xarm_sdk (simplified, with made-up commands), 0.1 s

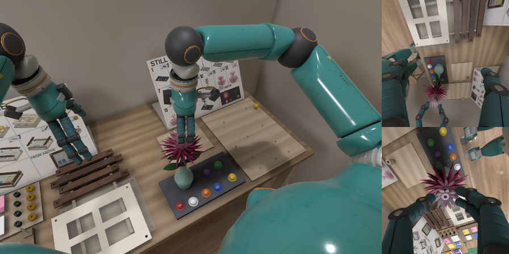R 396 59 301, -1 5 -100, -94 35 3, 35, tips 0 -26 145, 12 25 147, -12 26 147. L 477 291 343, -4 -19 -98, 98 -18 -1, 126, tips 0 75 145, 12 -74 147, -12 -74 147. Base. Camera 47 227 750, 58 -32 -75, -49 -87 -1
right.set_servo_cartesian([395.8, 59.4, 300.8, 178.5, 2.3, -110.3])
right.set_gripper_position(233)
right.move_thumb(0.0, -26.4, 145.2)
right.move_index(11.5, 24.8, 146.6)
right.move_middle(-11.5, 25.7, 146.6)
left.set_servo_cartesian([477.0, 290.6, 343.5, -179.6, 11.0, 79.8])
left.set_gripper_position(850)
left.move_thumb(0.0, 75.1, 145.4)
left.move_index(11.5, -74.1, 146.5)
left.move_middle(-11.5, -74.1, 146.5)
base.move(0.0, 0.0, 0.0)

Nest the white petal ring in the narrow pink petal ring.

right.set_servo_cartesian([395.2, 58.4, 298.3, 178.4, 2.2, -110.3])
right.set_gripper_position(133)
right.move_thumb(0.0, -24.5, 144.7)
right.move_index(11.5, 22.8, 145.9)
right.move_middle(-11.5, 23.8, 146.3)
left.set_servo_cartesian([477.3, 290.8, 343.3, -179.5, 11.0, 79.8])
base.move(0.0, 0.2, 0.0)
